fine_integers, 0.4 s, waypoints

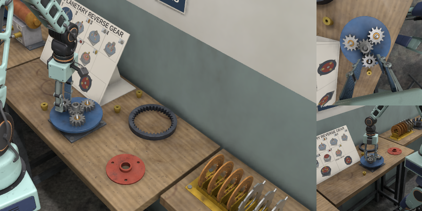R 329 276 89, -6 7 -100, -77 -64 0, 52. Base. Camera -28 -714 934, 48 61 -64, 82 -57 7
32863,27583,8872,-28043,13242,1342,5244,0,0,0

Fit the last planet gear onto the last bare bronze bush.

32893,27605,8001,-28024,13242,1334,4265,0,0,0
